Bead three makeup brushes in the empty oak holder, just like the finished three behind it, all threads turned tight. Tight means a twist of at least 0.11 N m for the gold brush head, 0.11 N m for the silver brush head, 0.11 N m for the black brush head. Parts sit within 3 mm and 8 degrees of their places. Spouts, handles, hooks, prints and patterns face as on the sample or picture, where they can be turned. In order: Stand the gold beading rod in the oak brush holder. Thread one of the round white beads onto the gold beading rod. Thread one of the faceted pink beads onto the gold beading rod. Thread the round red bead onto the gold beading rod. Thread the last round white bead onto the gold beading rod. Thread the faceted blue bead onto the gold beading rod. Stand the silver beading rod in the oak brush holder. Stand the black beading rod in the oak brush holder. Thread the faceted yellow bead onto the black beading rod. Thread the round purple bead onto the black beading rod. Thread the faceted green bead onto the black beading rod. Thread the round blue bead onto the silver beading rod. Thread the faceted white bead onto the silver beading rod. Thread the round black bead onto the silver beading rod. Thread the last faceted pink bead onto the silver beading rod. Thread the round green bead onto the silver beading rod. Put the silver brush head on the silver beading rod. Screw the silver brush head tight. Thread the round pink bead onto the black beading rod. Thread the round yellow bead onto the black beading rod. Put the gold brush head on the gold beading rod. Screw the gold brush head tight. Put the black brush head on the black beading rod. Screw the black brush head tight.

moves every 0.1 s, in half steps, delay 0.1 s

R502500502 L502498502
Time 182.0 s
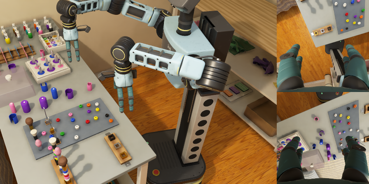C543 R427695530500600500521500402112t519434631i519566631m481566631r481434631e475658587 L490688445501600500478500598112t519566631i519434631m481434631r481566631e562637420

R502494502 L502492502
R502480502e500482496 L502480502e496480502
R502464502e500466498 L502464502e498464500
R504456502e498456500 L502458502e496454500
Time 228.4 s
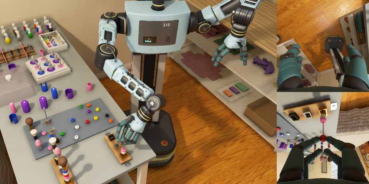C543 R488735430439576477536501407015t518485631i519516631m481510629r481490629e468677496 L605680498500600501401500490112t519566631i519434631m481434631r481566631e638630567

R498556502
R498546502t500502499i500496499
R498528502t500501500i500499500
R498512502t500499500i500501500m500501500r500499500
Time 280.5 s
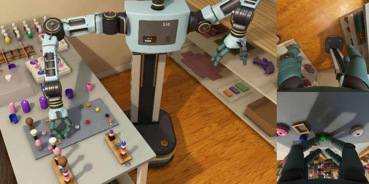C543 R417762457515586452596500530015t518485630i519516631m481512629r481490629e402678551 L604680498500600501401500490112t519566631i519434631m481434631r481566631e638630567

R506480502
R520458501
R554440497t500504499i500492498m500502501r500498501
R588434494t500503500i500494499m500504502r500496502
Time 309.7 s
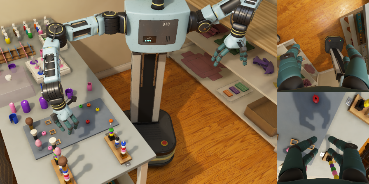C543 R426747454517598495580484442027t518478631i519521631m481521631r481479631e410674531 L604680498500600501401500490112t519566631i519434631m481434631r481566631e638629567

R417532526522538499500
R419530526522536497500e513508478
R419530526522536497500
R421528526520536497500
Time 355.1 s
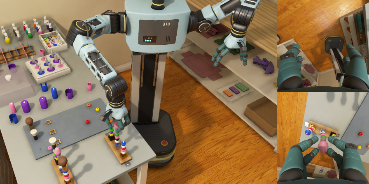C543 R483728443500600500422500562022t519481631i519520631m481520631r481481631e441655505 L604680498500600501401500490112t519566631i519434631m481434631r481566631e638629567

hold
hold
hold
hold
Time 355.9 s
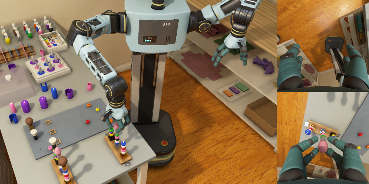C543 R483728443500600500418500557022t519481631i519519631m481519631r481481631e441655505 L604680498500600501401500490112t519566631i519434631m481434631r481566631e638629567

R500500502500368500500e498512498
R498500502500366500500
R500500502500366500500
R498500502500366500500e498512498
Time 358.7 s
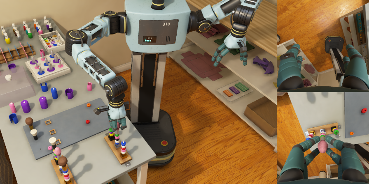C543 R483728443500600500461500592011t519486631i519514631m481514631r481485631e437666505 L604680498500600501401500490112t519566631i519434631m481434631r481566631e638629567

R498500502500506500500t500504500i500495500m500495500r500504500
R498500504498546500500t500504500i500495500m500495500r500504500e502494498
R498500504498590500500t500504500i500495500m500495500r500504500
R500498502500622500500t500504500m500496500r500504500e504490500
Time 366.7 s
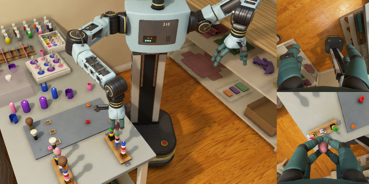C543 R483729443500600500499500600000t519494632i519508632m481509631r481494631e437666505 L604680498500600501401500490112t519566631i519434631m481434631r481566631e638629567

R500498504500634500500t500508496i500489495m500492495r500511495e504494498
R500498504500634500500t500510495i500485493m500488493r500515493
R500498502500634500500i500485493m500487494
R500498502500634500500e506492498
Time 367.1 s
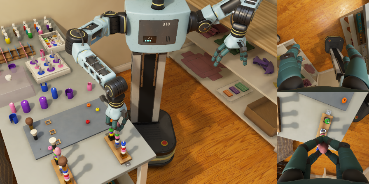C543 R483729443500600500573500568000t519495631i519507631m481507631r481495631e438664505 L604680498500600501401500490112t519566631i519434631m481434631r481566631e638629567

R500498502500634500500
R500498502500634500500
R500498502500634500500e506490500
R498498502500634500500
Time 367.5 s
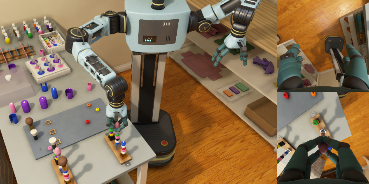C543 R483729443500600500600500492000t519495631i519506631m481507631r481496631e438663505 L604680498500600501401500490112t519566631i519434631m481434631r481566631e638629567

R498498502500634500500
R500498502500634500500e506490500
R500498504500636500500
R500498504500636500500
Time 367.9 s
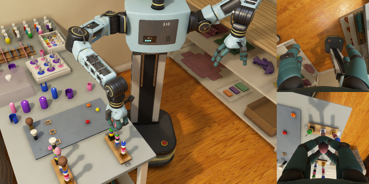C543 R483729443500600500561500421000t519495631i519506631m481507631r481496631e439662505 L604680498500600501401500490112t519566631i519434631m481434631r481566631e638629567

R498498502500634500500
R498498502500634500500e506492498
R498498502500634500500
R500498502498634500500
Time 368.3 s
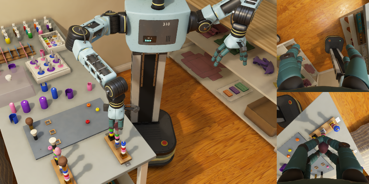C543 R483729443500600501482501402000t519495631i519506631m481507631r481496631e439661505 L604680498500600501401500490112t519566631i519434631m481434631r481566631e638629567

R500498502498634500500e506488500
R500498504500634500500
R500498502500634500500
R500498502500634500500e508492498
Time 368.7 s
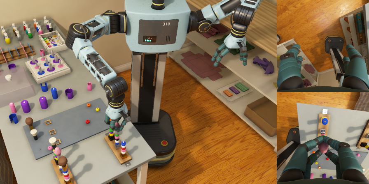C543 R483729443500600500415500447000t519495631i519506631m481507631r481496631e440658505 L604680498500600501401500490112t519566631i519434631m481434631r481566631e638629567

R500498502500634500500
R500498504500634500500e508486500
R498498504500626500500
R498498502500588500500t500504497i500492495m500493496r500506496
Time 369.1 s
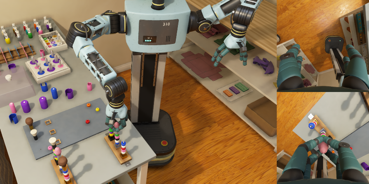C543 R483729443500600500404500528000t519495631i519506631m481507631r481496631e441657505 L604680498500600501401500490112t519566631i519434631m481434631r481566631e638629567

R498498502500544500500t500493499i500504499m500504499r500494499
Rt500487500i500512500m500511500r500486500
Rt500488501i500512501m500511501r500487501
Ri500512501m500510501
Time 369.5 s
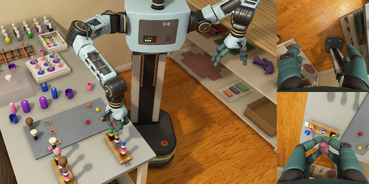C543 R483729443501600500422500562005t519489630i519510630m481511630r481491630e441656505 L604680498500600501401500490112t519566631i519434631m481434631r481566631e638629567

Ri500508500m500507500
Ri500503500m500502500r500498500
Ri500499500
Rm500498500
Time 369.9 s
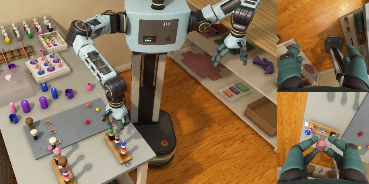C543 R483728443501600500422500562023t519482631i519521631m481521631r481482631e441656505 L604680498500600501401500490112t519566631i519434631m481434631r481566631e638629567

hold
hold
hold
hold
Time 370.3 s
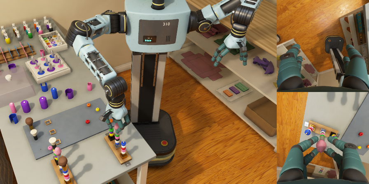C543 R483728443501600500422500562022t519482631i519519631m481519631r481481631e441656505 L604680498500600501401500490112t519566631i519434631m481434631r481566631e638629567

hold
hold
hold
hold
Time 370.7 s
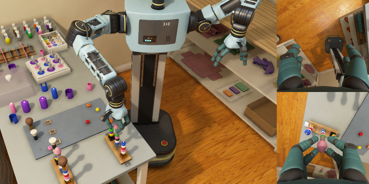C543 R483728443501600500422500562022t519482631i519519631m481519631r481481631e441656505 L604680498500600501401500490112t519566631i519434631m481434631r481566631e638629567

hold
hold
hold
hold
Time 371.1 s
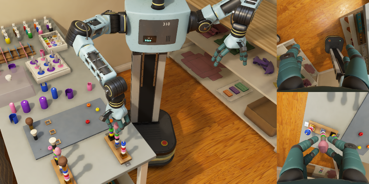C543 R483728443501600500422500562022t519482631i519519631m481519631r481481631e441656505 L604680498500600501401500490112t519566631i519434631m481434631r481566631e638629567

hold
hold
hold
R500498502500454500500
R500498502500408500500e502506498
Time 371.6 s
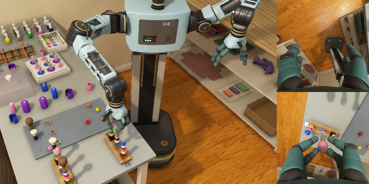C543 R483728443501600500422500562022t519482631i519519631m481519631r481481631e441656505 L604680498500600501401500490112t519566631i519434631m481434631r481566631e638629567

R498500502500376500500
R498500502498368500500
R500500502500366500500e498514498
R500500502500366500500
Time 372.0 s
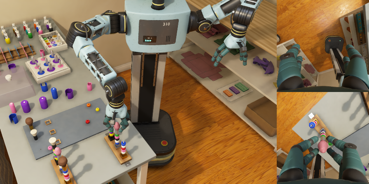C543 R483728443500600501400500502022t519482631i519519631m481519631r481481631e440657505 L604680498500600501401500490112t519566631i519434631m481434631r481566631e638629567

R500498502500366500500e500510498
R498498502500366500500
R500498504500366500500e500508498
R500498504500366500500
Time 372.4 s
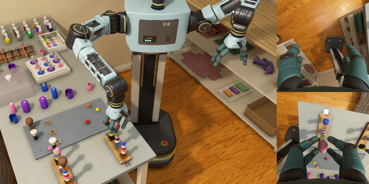C543 R483728443500600501432500427022t519482631i519519631m481519631r481481631e440659505 L604680498500600501401500490112t519566631i519434631m481434631r481566631e638629567

R500500502500366500500
R498500502500366500500e500508498
R498500502500366500500
R498498502500366500500
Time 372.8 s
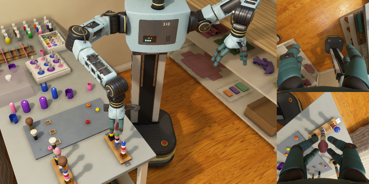C543 R483729443499600500508500400022t519482631i519519631m481519631r481481631e439661505 L604680498500600501401500490112t519566631i519434631m481434631r481566631e638629567

R500498502500366500500e500510498
R500500502500366500500
R500500502500366500500e502504498
R500498502500366500500
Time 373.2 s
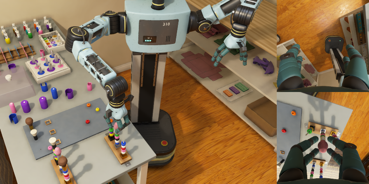C543 R483728443499600500579500439022t519482631i519519631m481519631r481481631e438663505 L604680498500600501401500490112t519566631i519434631m481434631r481566631e638629567

R500498502500366500500
R500498504500366500500
R498500502500366500500e502504498
R498500502500366500500
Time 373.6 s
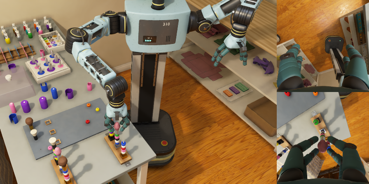C543 R483728443500600500598500518022t519482631i519519631m481519631r481481631e438664505 L604680498500600501401500490112t519566631i519434631m481434631r481566631e638629567

R500498502500366500500
R500498502500366500500
R498498502500366500500e502506498
R498500502498366500500t500506500i500494500m500495500r500505500
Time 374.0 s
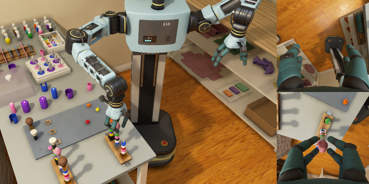C543 R483728443500600500553500585022t519482631i519519631m481519631r481481631e438665505 L604680498500600501401500490112t519566631i519434631m481434631r481566631e638629567

R500500502498366500500
R500500504498374500500t500506500i500494500m500495500r500505500e502502498
R500500504500414500500t500506500i500494500m500495500r500505500
R500498502500456500500t500506500i500494500m500495500r500505500
